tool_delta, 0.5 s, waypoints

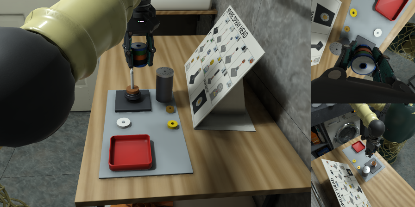R -40 341 691, 0 100 1, -96 0 -28, 44. Camera 540, 1 59 81, 100 -2 0

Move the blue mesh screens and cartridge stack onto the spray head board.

R569485578500501500491
